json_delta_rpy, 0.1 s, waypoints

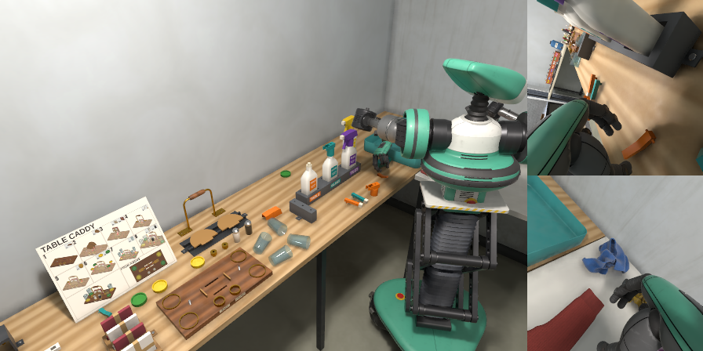R 516 -201 202, 0 0 -100, 94 -33 0, 55, tips 14 11 124, 23 82 126, 6 82 125, -10 40 66, -21 39 60. L 402 270 59, -28 -28 -92, 70 -71 0, 44, tips 15 -17 124, 24 -76 125, 6 -76 125, -10 -40 66, -21 -39 59. Base. Camera -1371 421 1100, 82 23 -52, 23 -97 -7

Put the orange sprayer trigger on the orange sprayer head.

{"right": {"position": {"x": -0.1, "y": 0.1, "z": 0.0}, "rotation": {"roll": 0.1, "pitch": 0.3, "yaw": 0.5}, "thumb": {"thumb_x": 0.1, "thumb_y": 0.4, "thumb_z": 0.0}, "index": {"index_x": 0.0, "index_y": 0.2, "index_z": 0.0}, "middle": {"middle_x": 0.0, "middle_y": 0.1, "middle_z": 0.0}, "ring": {"ring_x": -0.1, "ring_y": 0.2, "ring_z": 0.1}, "little": {"little_x": 0.3, "little_y": -0.1, "little_z": 0.0}}, "left": {"position": {"x": -11.8, "y": -10.1, "z": -39.6}, "rotation": {"roll": 0.0, "pitch": 0.0, "yaw": -0.1}, "grip": 0.26, "thumb": {"thumb_x": 0.5, "thumb_y": -9.2, "thumb_z": 0.0}, "index": {"index_x": 0.0, "index_y": 12.8, "index_z": 0.0}, "middle": {"middle_x": 0.0, "middle_y": 11.7, "middle_z": 0.0}, "ring": {"ring_x": -0.1, "ring_y": -0.6, "ring_z": -0.3}, "little": {"little_x": 0.2, "little_y": 0.0, "little_z": 0.1}}, "base": {"forward": 0.0, "left": -0.1, "turn_left": 0.0}}
